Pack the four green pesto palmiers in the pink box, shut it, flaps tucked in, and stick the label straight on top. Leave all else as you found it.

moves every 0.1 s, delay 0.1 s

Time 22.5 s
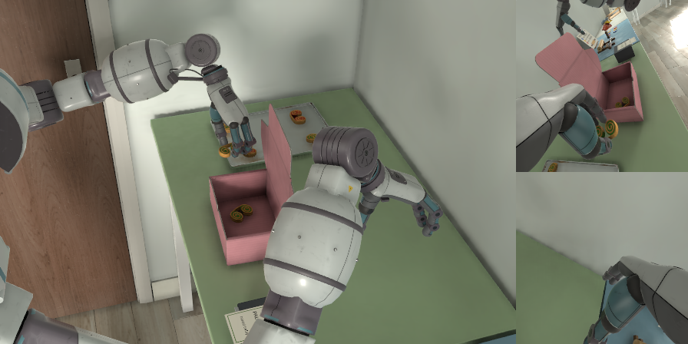C540 R567723470500600501598500519119t521486652i530630654m506630655e494729378 L486758577503600501433501574034t522472653i530417654m505415655e364733586

L513497450499489501500
L513501451499489501500
L512504456499490501500e511516489
L510505465499492500500e510516489
L506504478499495500500
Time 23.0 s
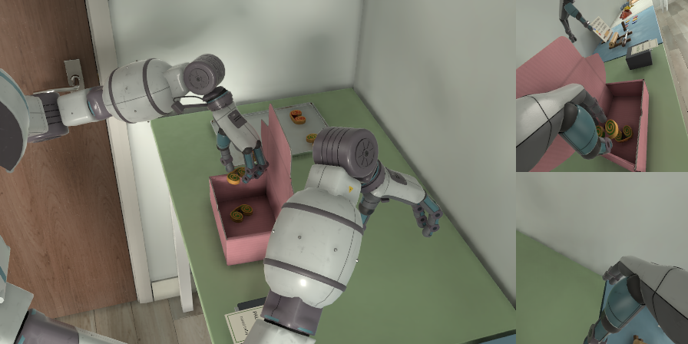C540 R567723470500600500598500519119t521486652i530630654m506630655e494729378 L492758551500600501419499559034t522472653i530417654m505415655e368739582

L502503491
hold
L500500501
hold
L500507500
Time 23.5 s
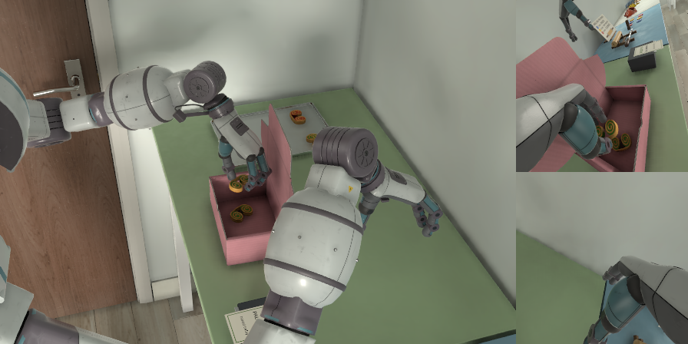C540 R567723470500600501598500519119t521486652i530630654m506630655e494729378 L493759547500600500418500557034t522472653i530417654m505415655e369741581

L500519500
L500528500
L500531500
L500530500
L500528500
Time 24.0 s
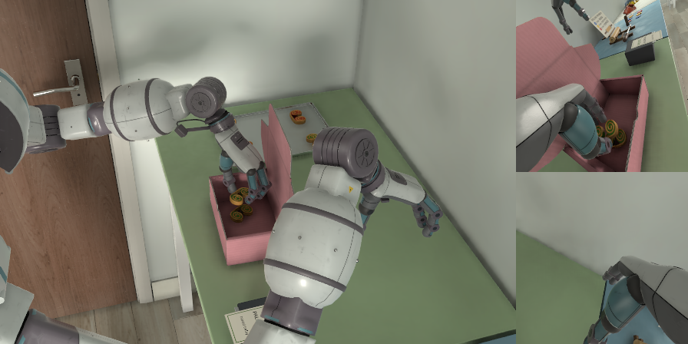C540 R567723470500600501598500519119t521486652i530630654m506630655e494729378 L493771547500600500418500557034t522472653i530417654m505415655e367745578

L500523500
L500516500e497508493
L500510500t500498500i500501500m500501500
Lt500499500i500501500m500501500
L500500500t500501500i500499500m500499500
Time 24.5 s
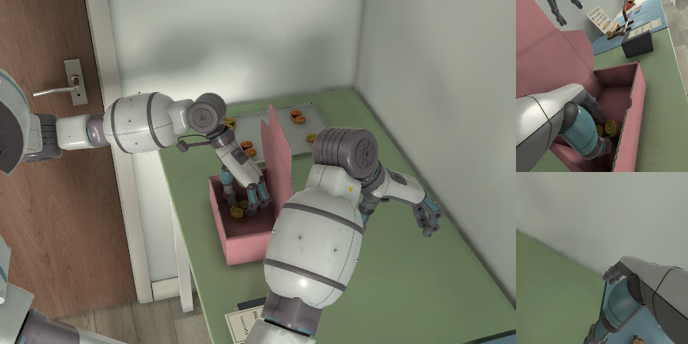C540 R567723470500600501598500519119t521486652i530630654m506630655e494729378 L493780547500600500418500557035t522472653i530417655m505415655e365749575

hold
Lt500501500i500498500m500498500
Lt500501500
Lt500505500i500495500m500495500
Li500492500m500493500
Lt500503500m500494499
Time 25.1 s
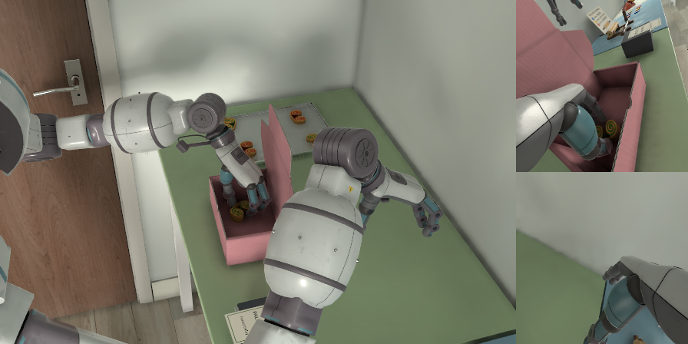C540 R567723470500600501598500519119t521486652i530630654m506630655e494729378 L493780547500600500418500557041t522475653i530414655m505412655e365749575

Lm500497499
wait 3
Lt500499500
hold
hold
L500488500
L500474500
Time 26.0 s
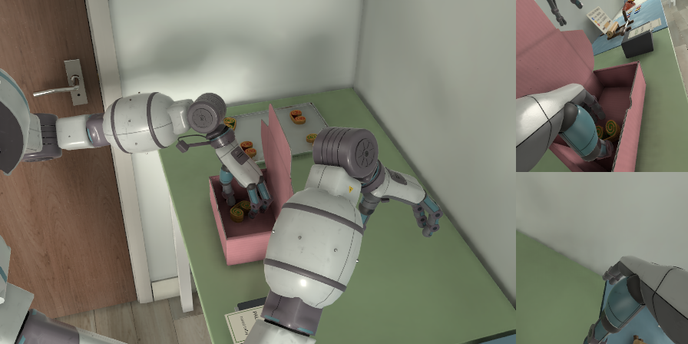C540 R567723470500600501598500519119t521486652i530630654m506630655e494729378 L493780547500600500418500557049t521477653i530407655m505406654e365749575

L498463503500499500500
L495460507500497500500
L490463517500494500500
L486469528501492500500e485485510
L482479540501491500500e478488506
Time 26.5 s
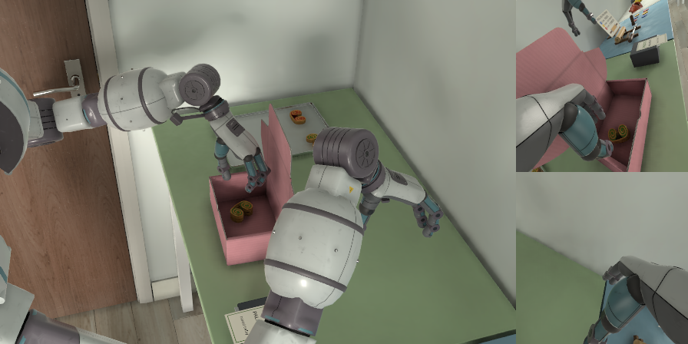C540 R567723469500600501598500519119t521486652i530630654m506630655e494729378 L490760553500600501414500551049t521477653i530407655m505406654e365741581

L480489547500490500500t500502500i500498500m500499500e474491503
L481497551500489500500t500505500i500495500m500495500e474494501
L484501553501490500500t500505500i500495500e479496500
L488503554501490500500
L492504554501490500500t500502500
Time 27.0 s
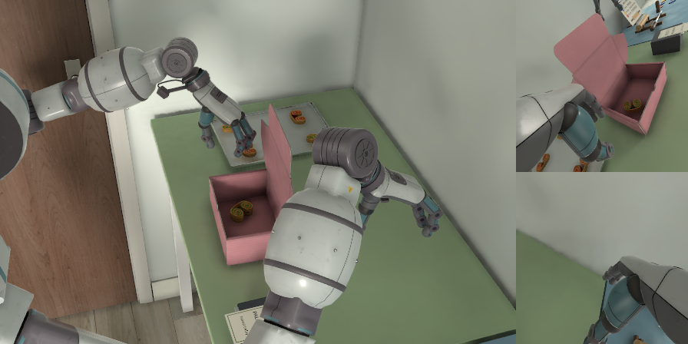C540 R567723470500600501598500519119t521486652i530630654m506630655e494729378 L481756580501600501406500534058t521481653i530403655m505402654e352737582

L496505554501490500500
L499506555501490500500
L501508555501490500500
L503508554501490501500
L504509554501489501500
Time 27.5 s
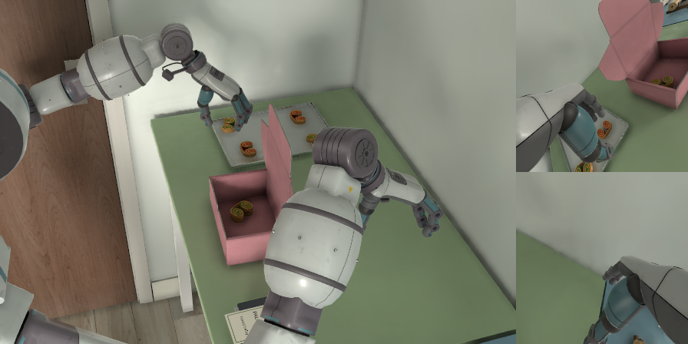C540 R567723470500600501598500519119t521486652i530630654m506630655e494729378 L480759609501600501401500516060t521482653i530402655m505402654e351735583

L505510554502489500500
L505514553502490500500
L505518551502490500500
L504527541501491500500
L503534529501494500500
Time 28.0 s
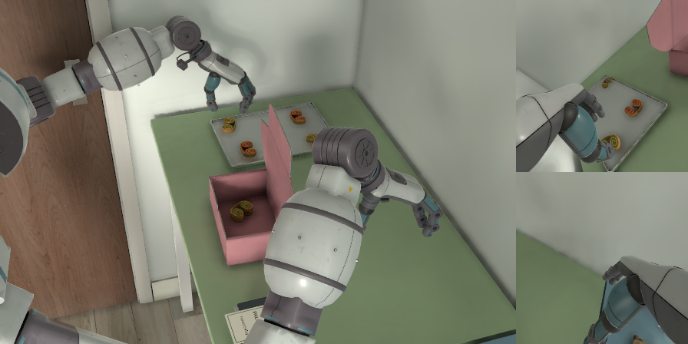C540 R567723470500600501598500519119t521486652i530630654m506630655e494729378 L482767638499600502400499496060t521482653i530402655m505401654e358731587

L502532515502497500500
L502524505
L501513499
L500504499
hold
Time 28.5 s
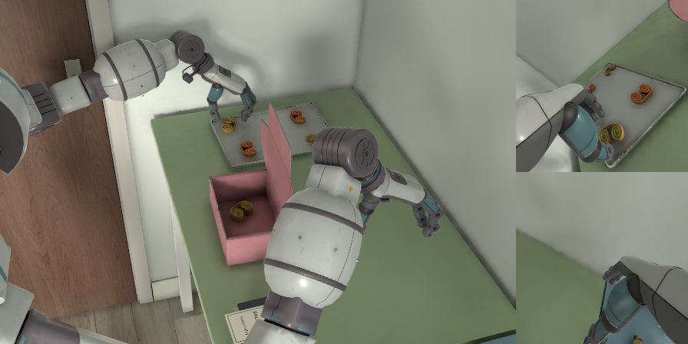C540 R567723470500600501598500519119t521486652i530630654m506630655e494729378 L483779643499600503400499492060t521482653i530402655m505401654e362735585

hold
L501501500t500498500i500502500m501502500
L501502499500501500500t500497500m501501500
L501504498500503500500t500494500i500503500m500501500
L500505498500504500500t500499500i500501500
L500505498m500501500
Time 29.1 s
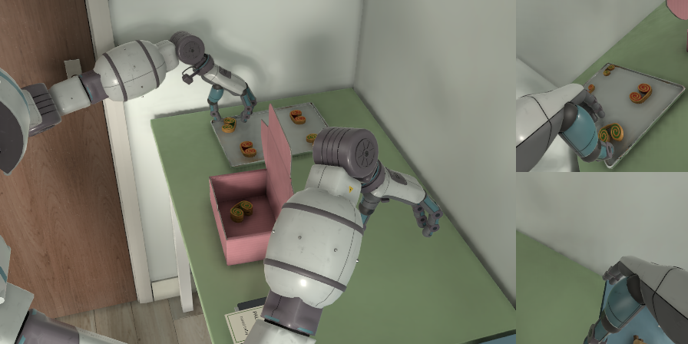C540 R567723470500600501598500519119t521486652i530630654m506630655e494729378 L483780643499600503400500494055t521479653i530404655m506403654e362735585

L500506499500501500500i500499500
L500506500
L500506500
L500506500
L500506500
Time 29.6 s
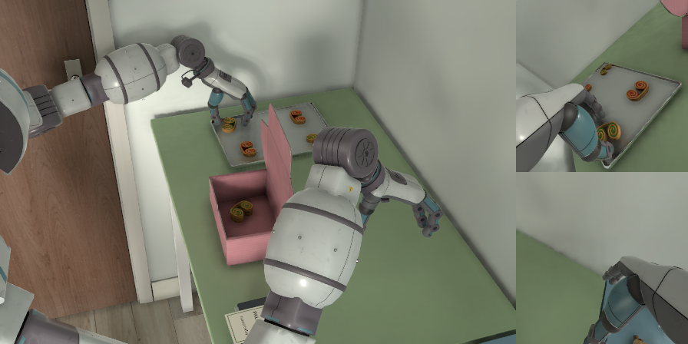C540 R567723470500600501598500519119t521486652i530630654m506630655e494729378 L483783643500600503400500497056t521480653i530404655m506403654e363736584

L500504500
L500500500
hold
L500500500
hold
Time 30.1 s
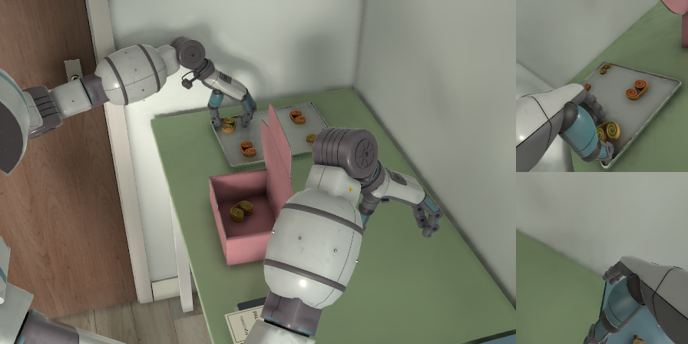C540 R567723470500600501598500519119t521486652i530630654m506630655e494729378 L483784643500600503400500497056t521480653i530404655m506403654e363736584

hold
hold
Lt500497500i500503500m500503500
Lt500493500i500507500m500506500
Lt500490500i500510500m500509500
Lt500489500i500511500m500511500
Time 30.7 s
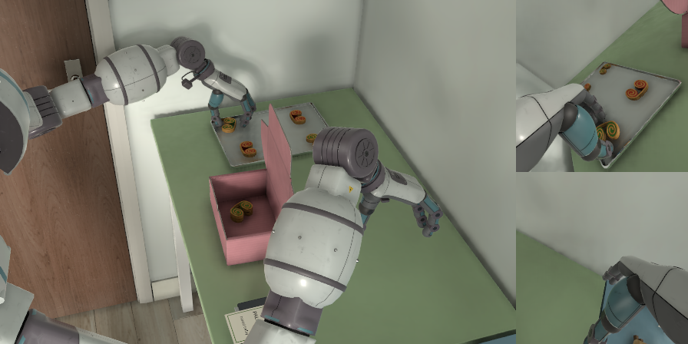C540 R567723470500600501598500519119t521486652i530630654m506630655e494729378 L483784642500600503400500497050t521477653i530407655m506406654e363736584

Lt500489500i500511500m500511500
Lt500501500i500504500m500501500
Lt500498499i500501499
Lt500495498m500499499
Lt500492498i500503499m500503499
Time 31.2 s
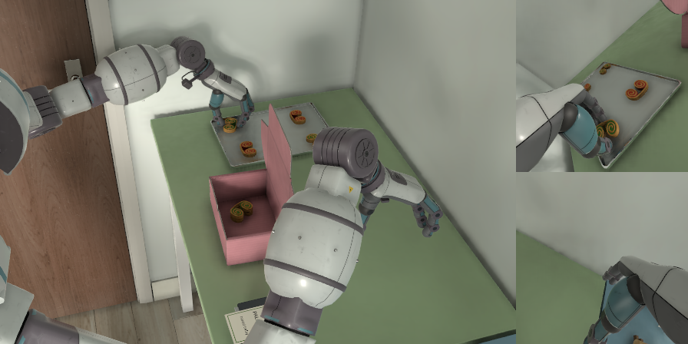C540 R567723470500600501598500519119t521486652i530630654m506630655e494729378 L483784642499600503400500497036t521471654i530416655m506414655e363736584

hold
Lt500495499
hold
hold
L500489500
L499477497
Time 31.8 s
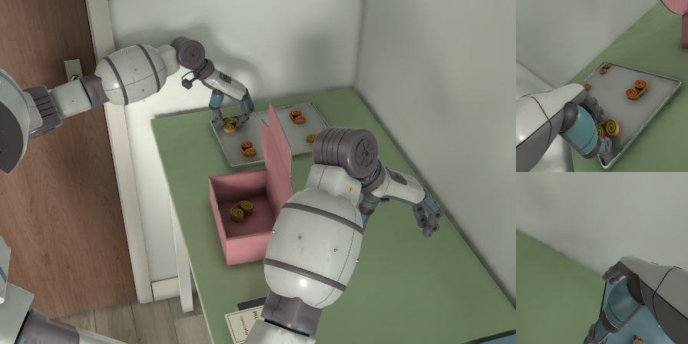C540 R567723470500600501598500519119t521486652i530630654m506630655e494729378 L483784642500600503400500497034t521470653i530416655m506414654e363736584

L499469486500503500500
L498468472499506500500
L498471461499507500500
L497478454499508500500
L497483451499508500500
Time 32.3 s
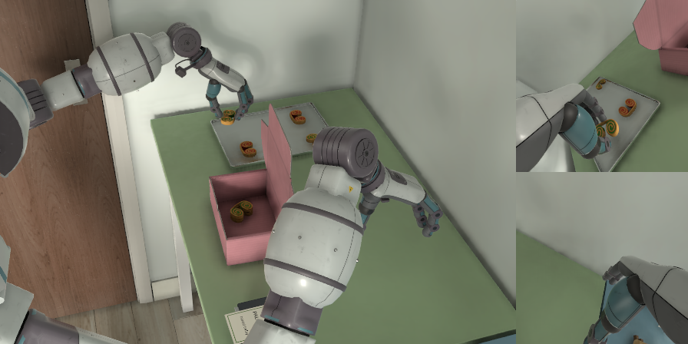C540 R567723470500600501598500519119t521486652i530630654m506630655e494729378 L482768629500600503400500505034t521470653i530416654m506414654e357733586

L498486449499508500500
L499488448498508499500
L499490447498508500500
L499491447499508500500
L501491448499508500500
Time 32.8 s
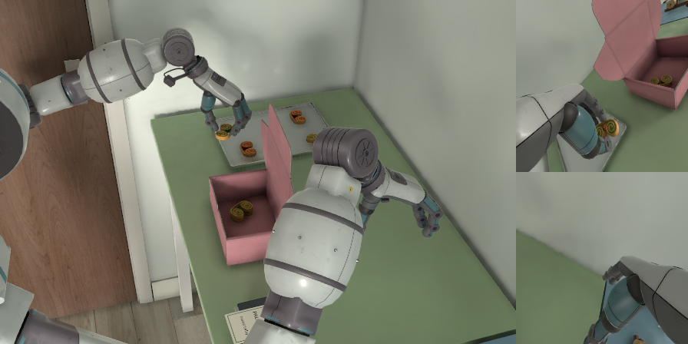C540 R567723470500600501598500519119t521486652i530630654m506630655e494729378 L481761601501600503402500520034t521470653i530416654m506414654e350735583

L503492448498509500500
L506493447498509500500e507505498
L509494448498508500500e511506498
L512496448498508500500e515505500
L514497449499508500500e519504501
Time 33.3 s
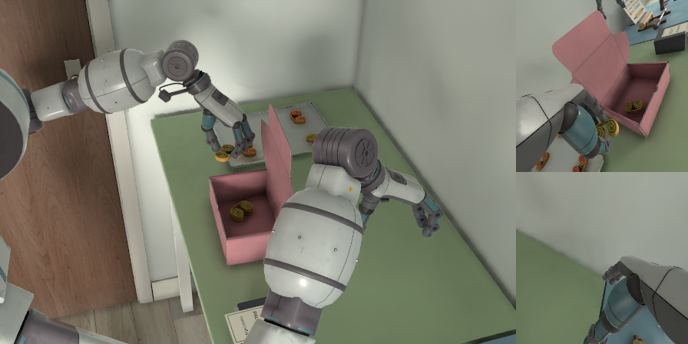C540 R567723470500600500598500519119t521486652i530630654m506630655e494729378 L483757573501600501406501535034t521470653i530416654m506414654e352737582

L515500449499508501500e523506499
L517500450499508500500e527508497
L518502451499508500500e529511495
L517504452499508501500e531513493
L518503456499507500500
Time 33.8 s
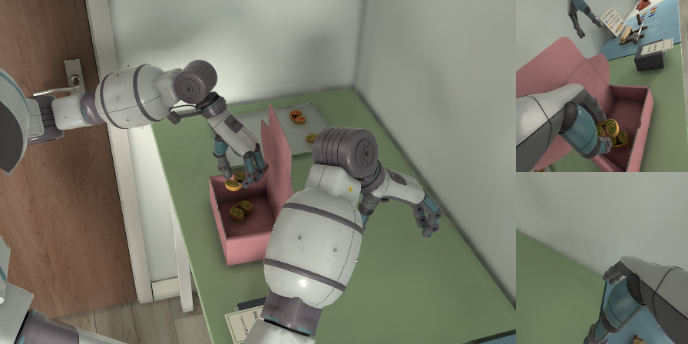C540 R567723470500600500598500519119t521486652i530630654m506630655e494729378 L492757545500600501413500548034t521470653i530416654m506414654e365740582

L515503464499506500500
L510503473499504500500
L505501486
hold
hold
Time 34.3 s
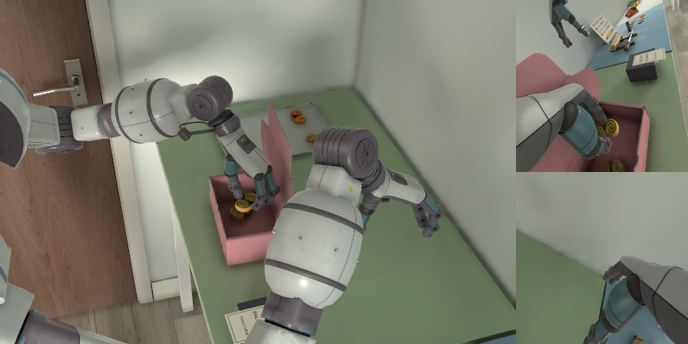C540 R567723470500600501598500519119t521486652i530630654m506630655e494729378 L497758531500600500416500555034t521470653i530416654m506414654e377745578

hold
L500515500
L501529500
L500535500
L500533501
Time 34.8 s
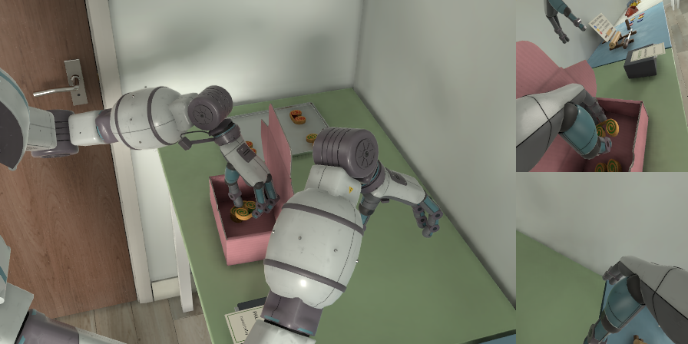C540 R567723470500600501598500519119t521486652i530630654m506630655e494729378 L497767531500600500416500555034t521470653i530416654m506414654e375747576

L500533500
L500532500e492511490
L500525500e494510491
L500516500t500496500i500503500
L500507500t500499500i500501500m500501500
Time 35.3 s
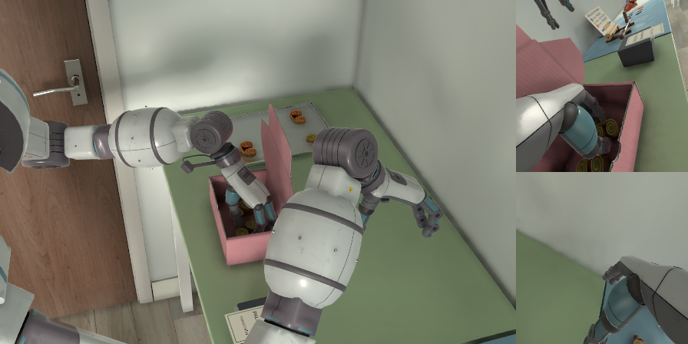C540 R567723470500600501598500519119t521486652i530630654m506630655e494729378 L497782531500600500416500555034t521470653i530416655m506414654e371752572

Lt500500499i500499500m500499500
Lt500500499
Lt500501500i500499500m500499500
Li500499500m500499500
L500500500t500503501i500497500m500497500
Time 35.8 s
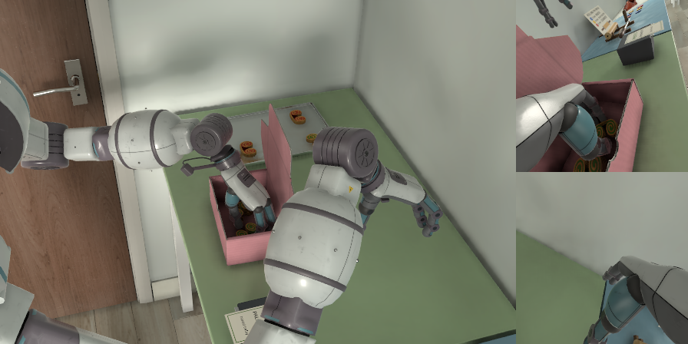C540 R567723470500600501598500519119t521486652i530630654m506630655e494729378 L497784531500600500416500555038t521472653i530415655m506413655e370752571

Lt500505500i500493500m500494500
Li500493500
hold
hold
hold
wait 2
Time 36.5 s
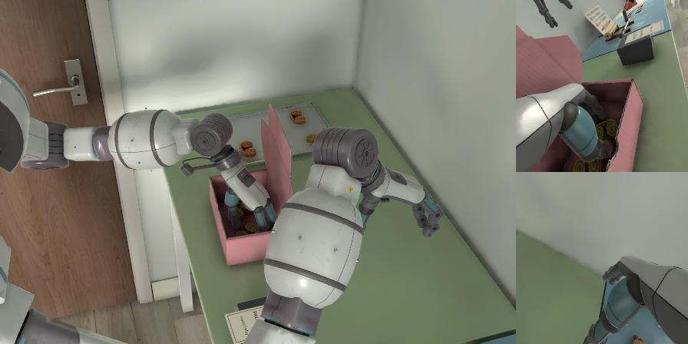C540 R567723470500600501598500519119t521486652i530630654m506630655e494729378 L497784531500600500416500555049t521477653i530407655m506407655e370752571

L500487500
L500474500
L499465503
L496462507500499500500
L493461514499497499500
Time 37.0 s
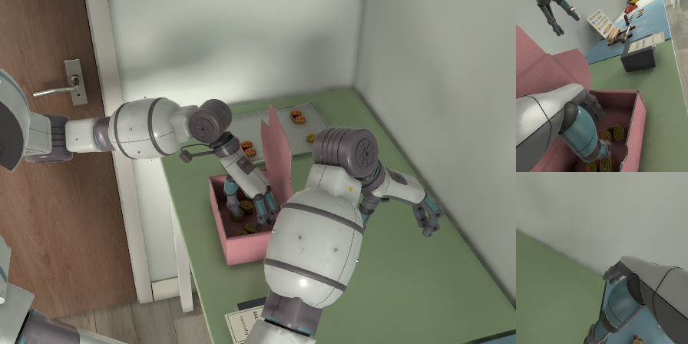C540 R567723470500600501598500519119t521486652i530630654m506630655e494729378 L497772531500600500416500555050t521477653i530407655m506407655e372749574

L490465520499496499500e491486511
L487467526499495499500e486486511
L485466530500494498500e482483513
L484467535500493498500e479482513
L484467540500493498500t500501500i500499500m500499500e479482511
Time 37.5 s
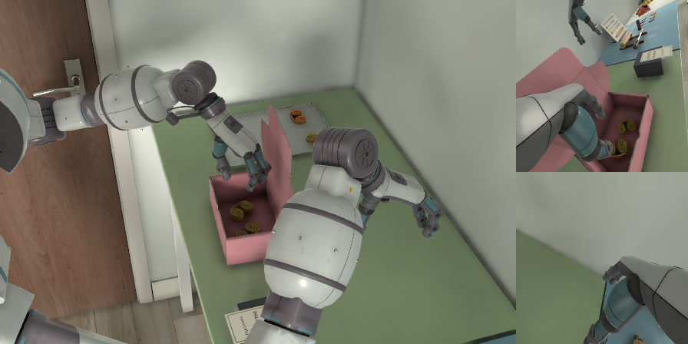C540 R567723470500600501598500519119t521486652i530630654m506630655e494729378 L492754543503600499412503548050t521477653i530407655m506407655e366741581

L486468543499492499500t500505500i500495500m500495500e482484509
L490471544499492499500e487486507
L496473546500492499500e494487508
L504474547500491499500
L513480547500491500500
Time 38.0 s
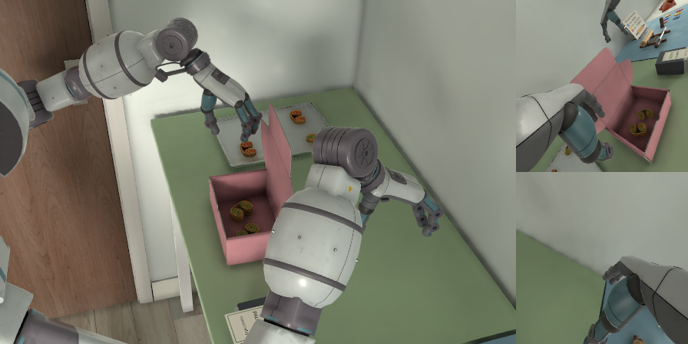C540 R567723470500600501598500519119t521486652i530630654m506630655e494729378 L486736569507600499406507533059t521482653i530402655m506402655e358733586

L522484547501491500500
L530493544501490500500
L535502540501490500500
L539512536501491501500e533496503
L541518533501492501500e537502498
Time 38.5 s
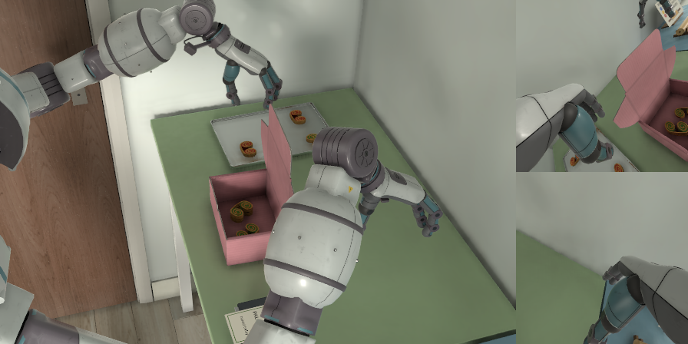C540 R567723470500600500598500519119t521486652i530630654m506630655e494729378 L501731593506600499401506515059t521482653i530402655m506402655e368724592

L542523530501492501500
L541527527501492501500
L541530525502493501500
L540531523502493501500
L540533522502493500500
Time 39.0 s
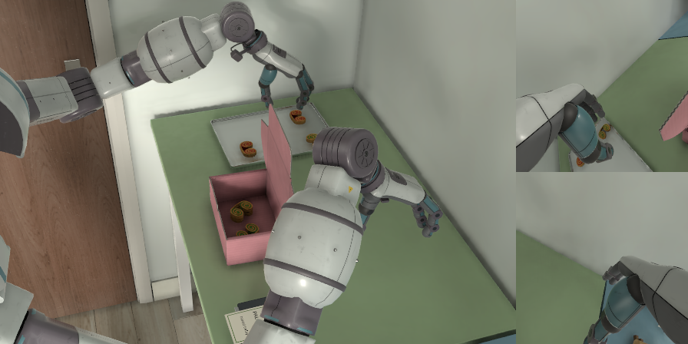C540 R567723470500600500598500519119t521486652i530630654m506630655e494729378 L523745609503600500400503501059t521482653i530402655m506402655e389726589

L538536521502493500500
L536539519502493501500
L533541517502494501500
L526544513502495501500
L518544508502496500500
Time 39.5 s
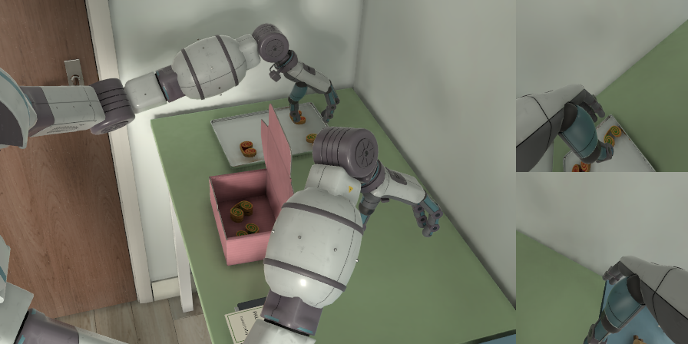C540 R567723470500600500598500519119t521486652i530630654m506630655e494729378 L540763619500600501401500490059t521482653i530402655m506402655e410729581

L510536504
L504526500
L501513499501500500500
L500506498
L500501499
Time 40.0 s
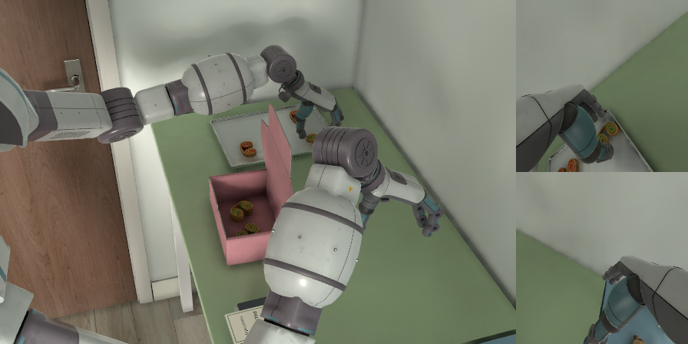C540 R567723470500600501598500519119t521486652i530630654m506630655e494729378 L545779622499600502401500486059t521482653i530402655m506402655e416732576

hold
L500500500500499500500m500499500
L500501500500494500500t501504500i500496500m500496500
L499503500500490500500t501505500m500496500
L499504499500488500500
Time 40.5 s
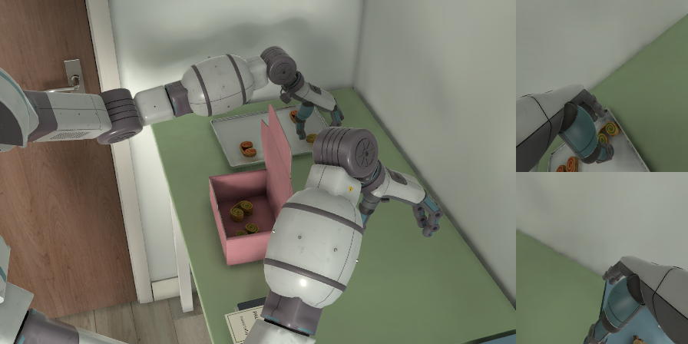C540 R567723470500600501598500519119t521486652i530630654m506630655e494729378 L545779621499600502402500480063t521484653i530400655m506400655e415733576

L500503499500489499500t500502500
L500504500500493500500m500499500
L499505500
L500505500
L500505500
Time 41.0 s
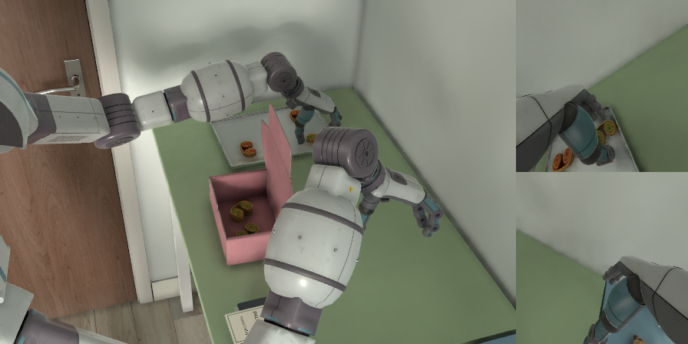C540 R567723470500600501598500519119t521486652i530630654m506630655e494729378 L545782621499600502405500468068t521487653i530398655m506398655e414736575

L500505500
L500505500
L500505500
L500504500
Li499499500
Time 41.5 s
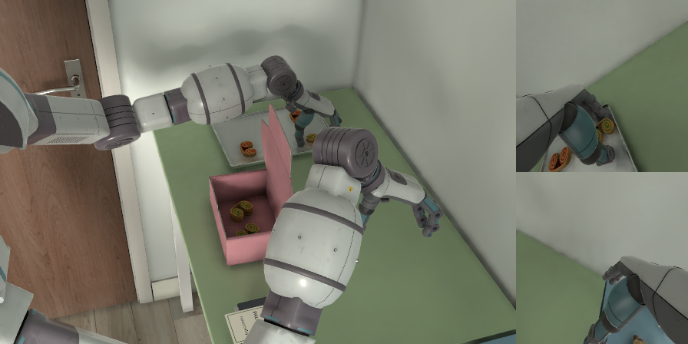C540 R567723470500600501598500519119t521486652i530630654m506630655e494729378 L545784621499600502405500468068t521487653i530399655m506397655e414736574

L500500500
hold
Li500499500
hold
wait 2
Lt500498500i500501500m500502500
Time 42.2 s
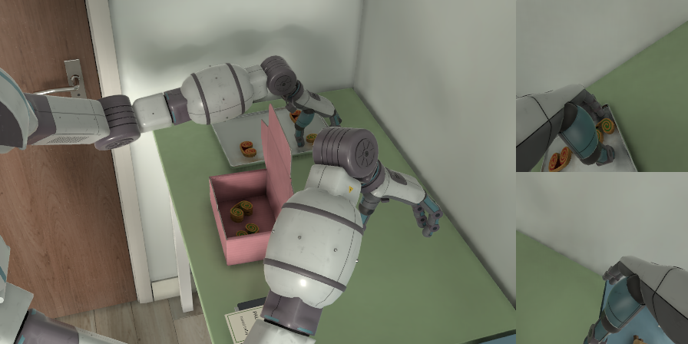C540 R567723470500600501598500519119t521486652i530630654m506630655e494729378 L545784621499600502405500468069t521487653i530397655m506397655e414736574

L500500500t500494500i500505500m500505500
Lt500491500i500509500m500509500
Lt500489500i500511500m500510500
Lt500489500i500511500m500511500
Lt500491500i500511500m500511500
Lt500491500i500511500m500511500
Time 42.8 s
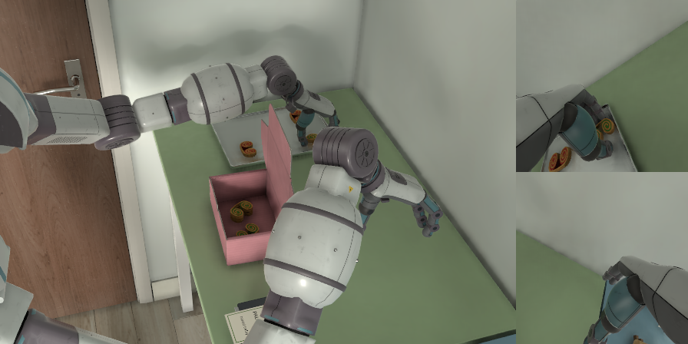C540 R567723470500600501598500519119t521486652i530630654m506630655e494729378 L545784621499600502405500468048t522477653i530407655m506408655e414736574

Lt500495500m500511500
Lt500500499i500502499m500499499
Lt501498499
Lt501497499m500496499
Lt501492499i500505499m500503500
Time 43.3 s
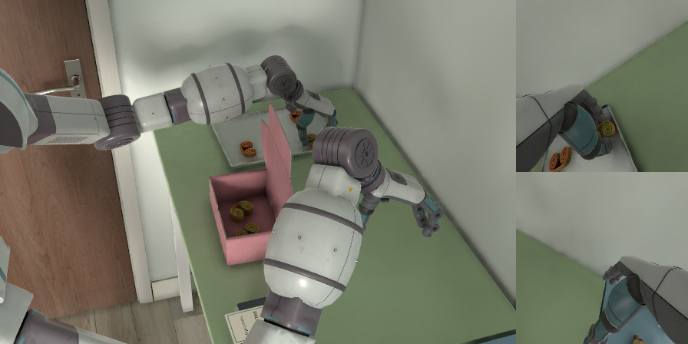C540 R567723470500600501598500519119t521486652i530630654m506630655e494729378 L544784621499600502405500468036t521473653i530415655m506417654e414736574

hold
hold
Lt500494499i500506499
R500500500500499500500t500501501i500499501m500498500 L500498500
R497500501500496499500t500505501i500495501m500495500 L499489500
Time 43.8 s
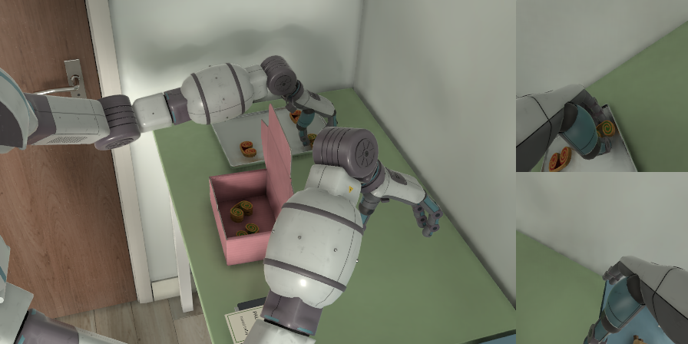C540 R567723470500600501598500519119t521486652i530630654m506630655e494729378 L545784621499600502405500468034t521471653i530415655m506418655e414736574

R494500503500491498500t500508501i500492501m500492500 L497477499500501500500
R490500504499486497500t500511501i500491500m500490500 L486468495500504499500
R488500504499484497500t500511501i500495499m500489500 L472467491500507499500
R487500504500483497500i500497498m500489500 L460472487499509499500
R487499505500482497500i500496499m500489500 L453478485498510499500
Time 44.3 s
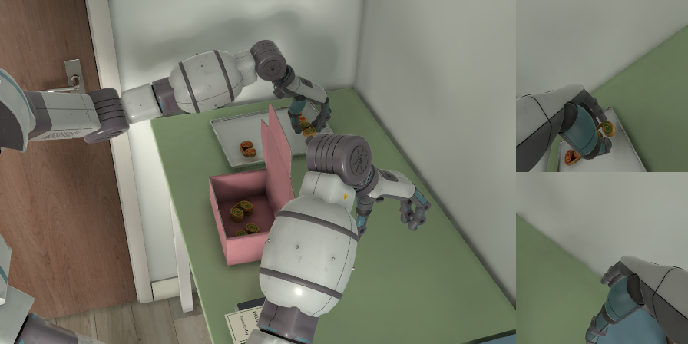C540 R563723471505600500592496540095t521501656i530616655m506616654e493730374 L536770619500600503403501475034t521471653i530416655m506418655e406734579

R488500505500482497500t500502498i500493499m500489500 L449485483498510499500
R489501505500483497500t500505499i500491500m500489500 L449488482498510499500
R490501504499484497500t500509500i500490500m500490500 L450491481498511499500t502494499
R489500504499483497500t500510500i500489500m500495500 L450492481498511500500
R489500505500483497500t500511500i500496500m500497500 L451494479498511500500e450492504
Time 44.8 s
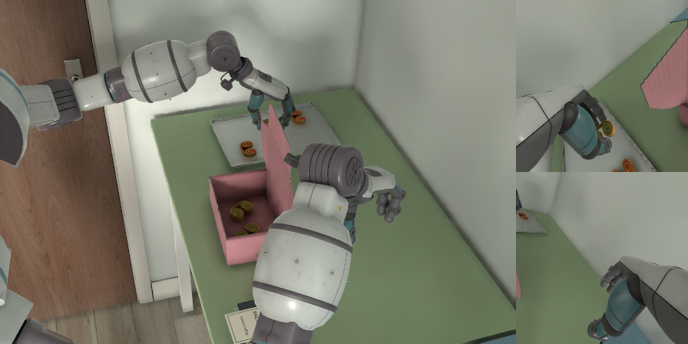C540 R557723474512599501573491568073t522508653i530604655m506600655e492731368 L509762609504600501400504494034t521471653i530416655m506418655e376732587

R489501505500484497500t500508500i500496500 L453494476498511500500e455503495
R489501504500483497500t500504500i500495500m500496500 L456494471498511500500e459506491
R490500504500483497500t500499500i500499500m500499500 L459494466499512500500e462504491
R489500504499483497500t500501500i500499500 L469494458500513500500
R489502504499482497500 L481496451499513501500
